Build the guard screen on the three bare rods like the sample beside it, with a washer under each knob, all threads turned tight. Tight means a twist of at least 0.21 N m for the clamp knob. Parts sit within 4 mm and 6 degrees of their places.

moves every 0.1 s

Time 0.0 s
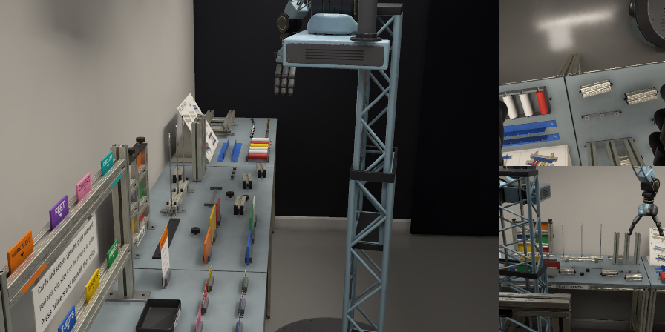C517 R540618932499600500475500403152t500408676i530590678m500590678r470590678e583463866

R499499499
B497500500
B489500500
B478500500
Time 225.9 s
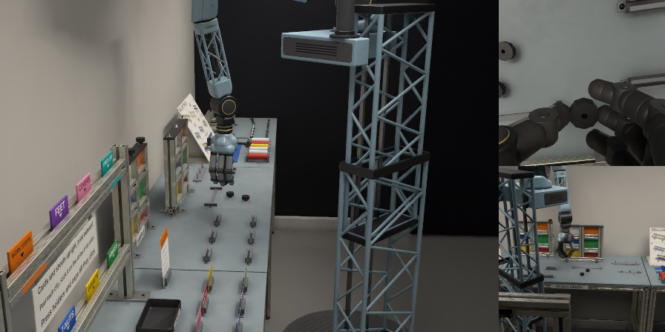C517 R474680806499600500481500402025t500477675i530515677m500525679r470516676e462500792

R480442493500474499500
R480442493500473500500
R480442493500473500500
R478444492500472499500
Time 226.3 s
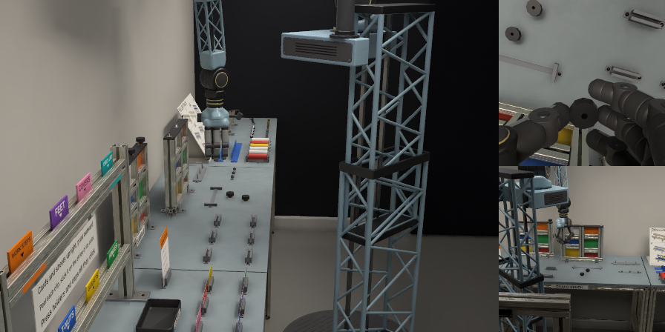C517 R466655802499600500520500402025t500477675i530515677m500525679r470516676e469474793

R476447493500472499500
R475455495499474499500
R475464495499476500500e527476551
R474470495499476500500t500507498m500488496e522486543
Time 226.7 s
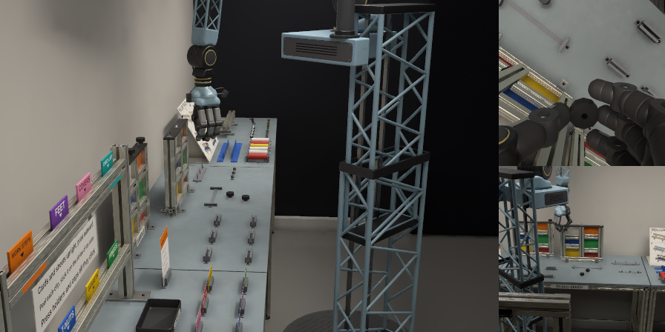C517 R456637799500600500556500417025t500477675i530515677m500525679r470516676e481457811

R471473493500475500500e519493540
R466478493500473499500e515503540
R460483494499470500500e509512535
R453490493499467500500
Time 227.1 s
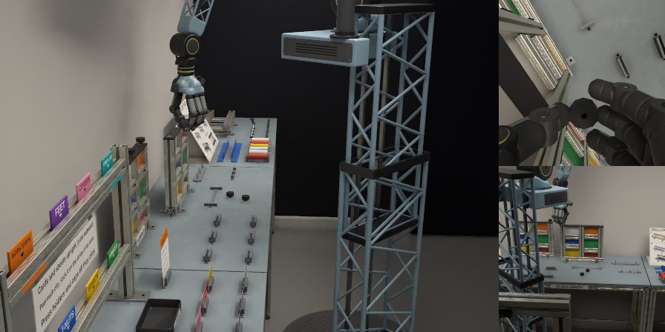C517 R440628796500600500585500448025t500476675i530515677m500525679r470516676e487457826

R450497492499466500500
R459500493500473500500
R473501496500482500500
R488500497500490501500
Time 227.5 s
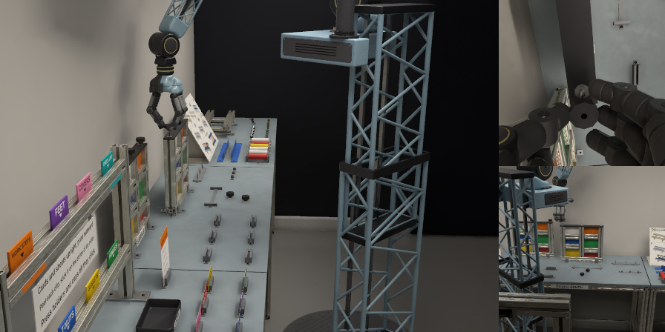C517 R425628794501600500598499481025t500476675i530515677m500525679r470516676e485468834

R497500499
hold
hold
R502502504499500498500
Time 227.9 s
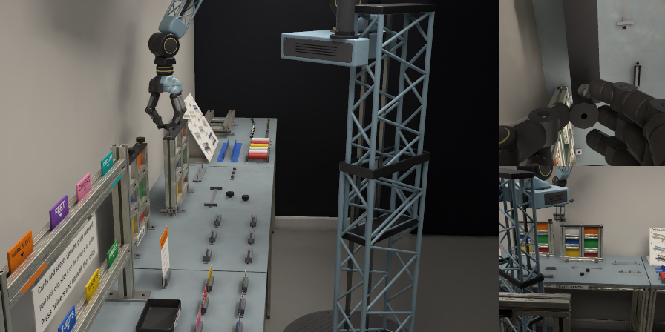C517 R425628793500600500598500482025t500476675i530515677m500525679r470516676e484468834

R503505508498500495500
R502507508498500496500
R501507504499500498500
R501507500
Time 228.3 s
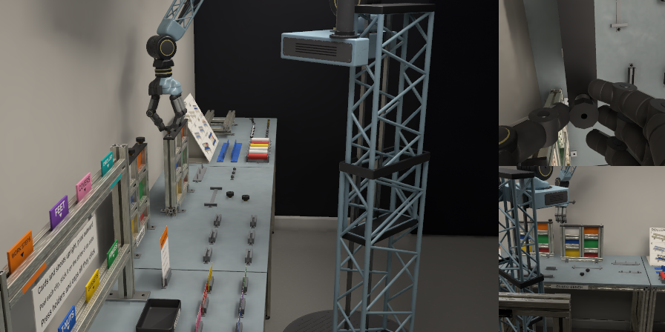C517 R425631796505600498598495482025t500476675i530515677m500525679r470516676e484473838

R501507499
R500507501
R500506501
R500504500
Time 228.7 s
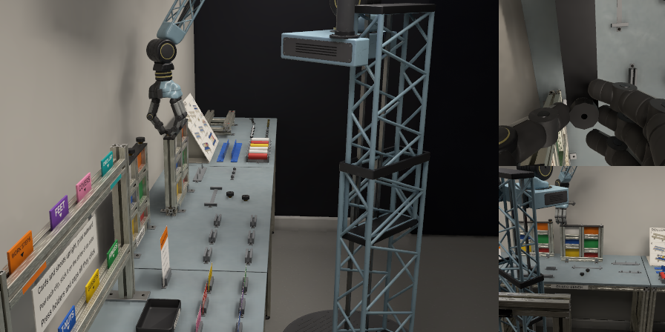C517 R425633796505600498598494482025t500477675i530515677m500525679r470516676e483475838

hold
hold
R501501500501518501500
R501501500502537501500
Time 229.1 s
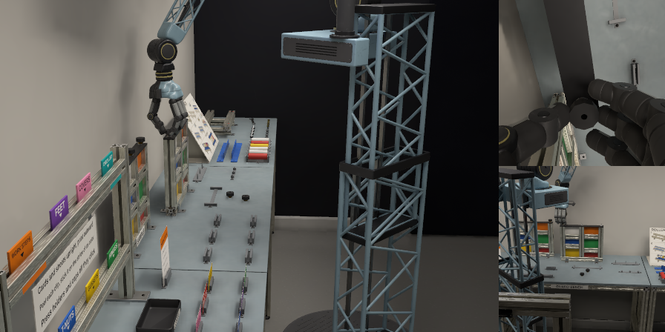C517 R425633796504600498594495465025t500477675i530515677m500525679r470516676e483474836

R501501500503545501500
R501501500503546502500
R501501500502547502500
R502501500501548502500
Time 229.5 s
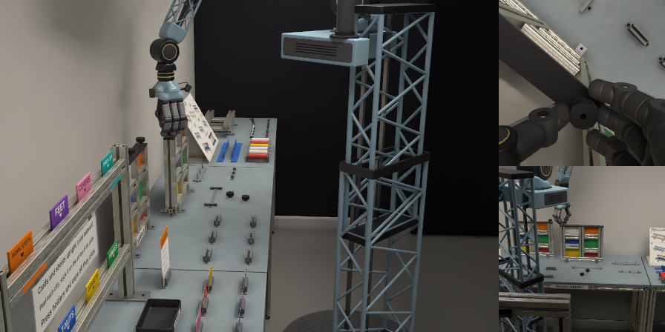C517 R426634796501600499551499414025t500476675i530515677m500524679r470516676e481467825

R502501500501549502500
R502501499501551501500
R502501499501552500500
R502501499501553500500
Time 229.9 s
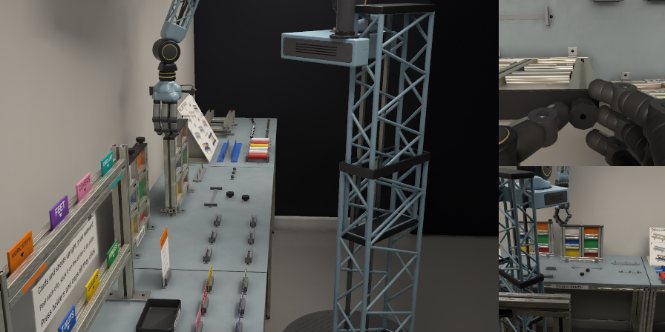C517 R426634797500600500478500402025t500476675i530515677m500524678r470516676e479463813

R502501498500553500500
R502501498500552500500
R502501497500552500500
R502501497500552500500
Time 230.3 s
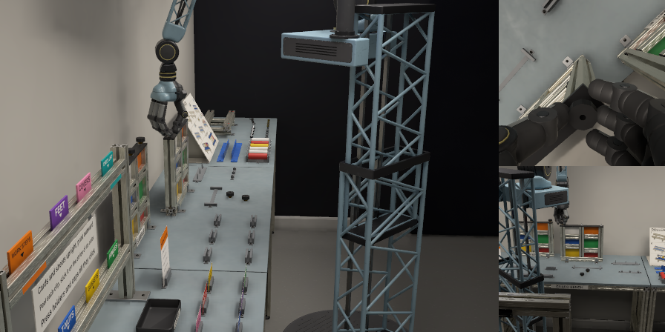C517 R426634797499600500416499446025t500476675i530515677m500524678r470516676e477461803

R501501497500552500500
R501501497500553499500
R501501497500553499500
R501501496500552500500
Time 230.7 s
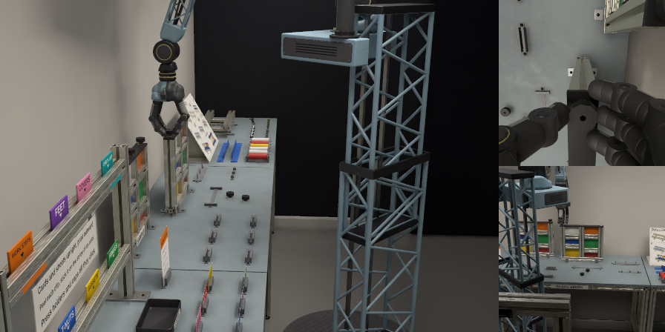C517 R426634796500600500402500520025t500476675i530515677m500524678r470516676e475460792

R501501496501552500500
R500501496500552499500
R500501496500552499500
R500501497500552500500
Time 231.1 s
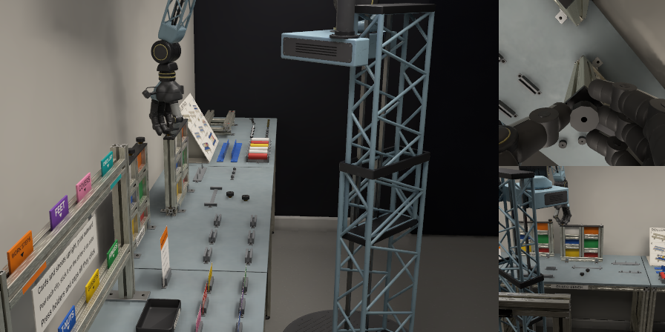C517 R426634796500600500443500582025t500477675i530515677m500525679r470516676e474461782

R500501497500553500500
R500501497500553500500
R500501497500552500500t500505499m500488497
R500501497500552499500
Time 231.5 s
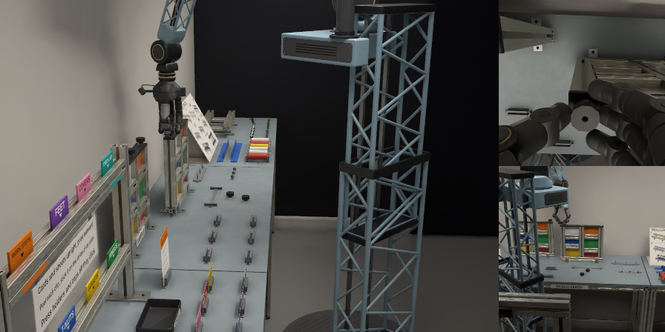C517 R426634796499600500517500599025t500478675i530515677m500526679r470516676e474462771

R500502496499552499500
R500502496500552500500m500486496e498512469
R500501497500552500500m500487497e499512467
R501501496500551500500
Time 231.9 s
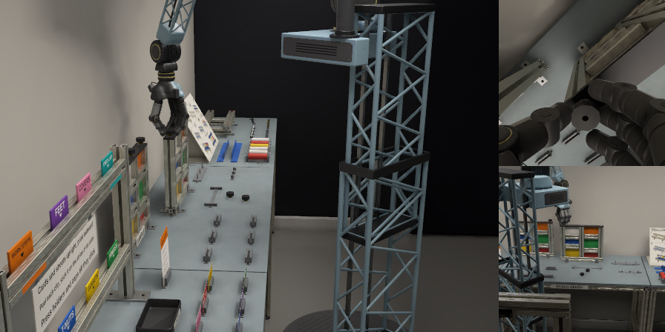C517 R425634797500600500581500559025t500478675i530515677m500527679r470516676e473467758

R501502496500547500500t500503499m500491498
R500502496499537500500t500501500m500498500
R500501497499526500500t500499500m500501500r500501500
R500501498500513500500i500501500
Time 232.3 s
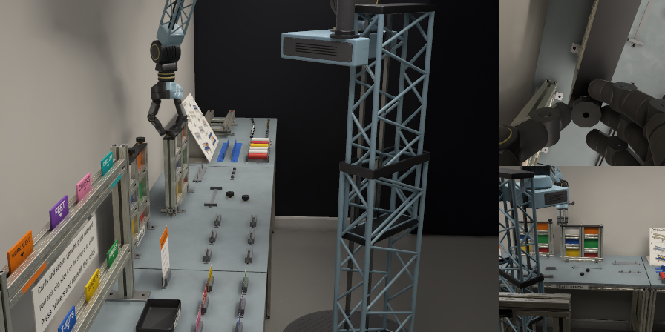C517 R425634796500600500599500515028t500478676i530515677m500529680r470517676e473470750

Rt500498500i500502500m500500499r500502500
Rm500500499r500502500
Rt500496500i500505500m500503499r500504500
Rt500492500i500511501m500506499r500509501
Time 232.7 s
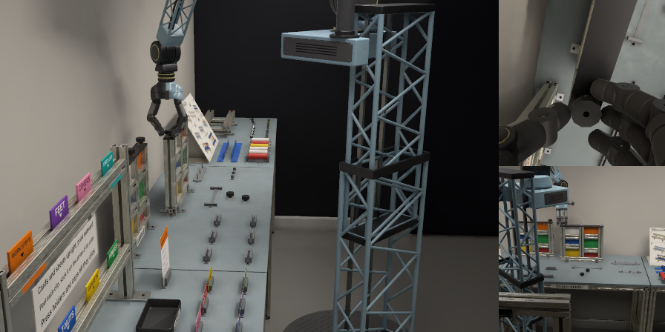C517 R425634796500600500599500514032t500475676i530519677m500530678r470520676e473471749

Ri500511501m500505499r500509501
Ri500508501m500501500r500507501
Rm500498500r500504501
R501500501500486500500i500502500m500497500
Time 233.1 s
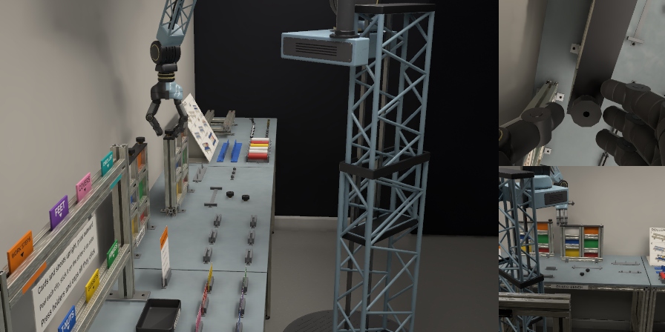C517 R425634796500600500599500516040t500469676i530528678m500533678r470528678e473471749

R501500501500467500500m500497500
R501500502499454500500m500497500r500501500
R501500503499450500500m500498500
R501499502500450500500
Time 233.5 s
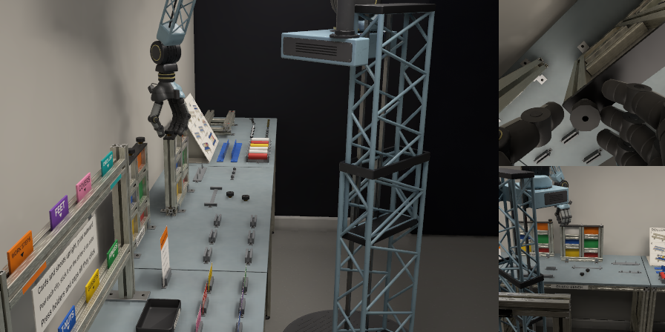C517 R426634797500600500567500574038t500469676i530529678m500530678r470529678e473467759

R501499501500450500500
R502500501500449500500
R501500502499449500500e501493526
R500499501499450500500
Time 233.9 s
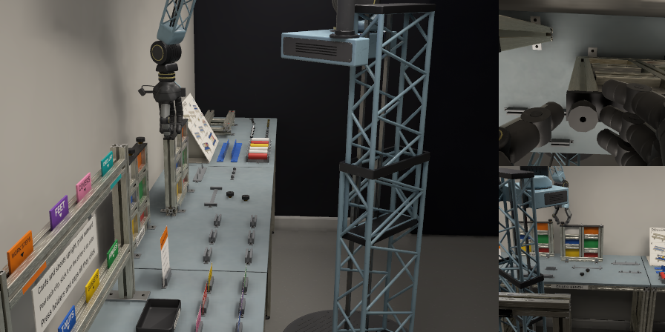C517 R426634797500600500498500600038t500469676i530529678m500530678r470529678e473463770

R500500500499450500500
R501500500500450500500
R501500501500450500500
R500499501499450500500
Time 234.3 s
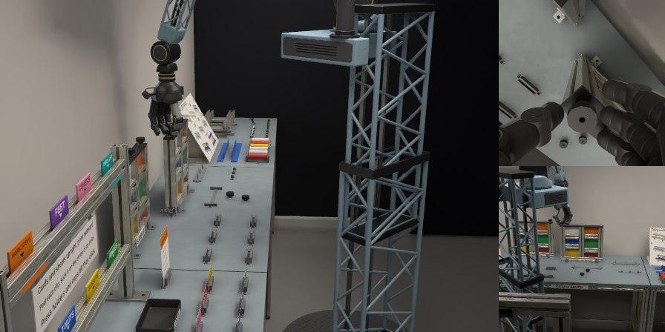C517 R426634797500600500430500572038t500469676i530529678m500530678r470529678e474461780

R500499500499450500500
R500500500499450500500
R501500500500450500500
R500500500500450500500
